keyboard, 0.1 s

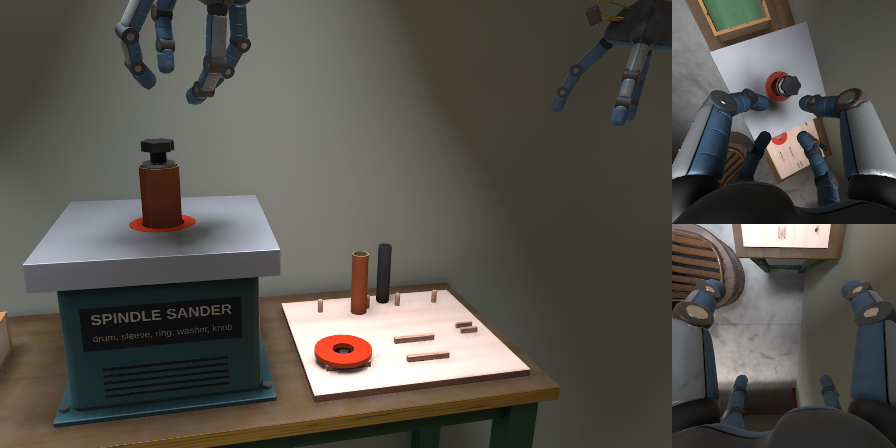R 494 92 982, -11 99 1, 51 5 86, 195, tips 0 -110 179, 109 0 179, 0 109 179, -109 0 179. L -201 36 765, -28 92 27, -59 -38 71, 66, tips 0 43 178, 42 0 179, 0 -43 179, -43 1 179. Base. Camera 475, 1 29 96, 100 -2 0

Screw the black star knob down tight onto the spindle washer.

esc
